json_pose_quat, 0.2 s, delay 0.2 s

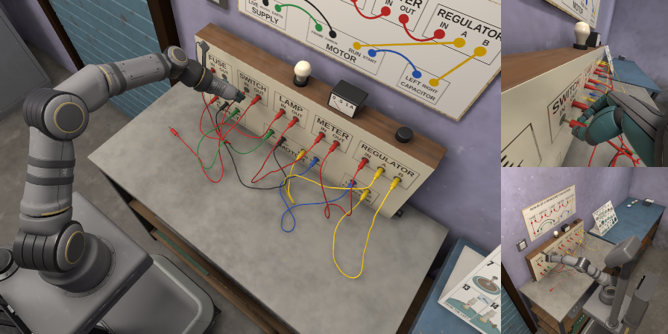R 650 -1 995, 59 -2 -81, -4 -100 0, 2, tips 14 29 104, 13 49 105, 6 38 53. Base. Camera 144 -451 1739, 39 32 -86, 62 -78 0
{"arm": {"position": [0.650, -0.001, 0.995], "rotation": [0.005, 0.950, -0.020, 0.312], "gripper": 0.002, "thumb": [0.014, 0.029, 0.104], "index": [0.013, 0.049, 0.105], "middle": [0.006, 0.038, 0.053]}, "base": [0.000, 0.000, 0.000]}

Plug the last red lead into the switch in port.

{"arm": {"position": [0.655, 0.000, 0.995], "rotation": [0.005, 0.950, -0.020, 0.313], "gripper": 0.000, "thumb": [0.014, 0.036, 0.102], "index": [0.014, 0.042, 0.102], "middle": [0.006, 0.037, 0.053]}}
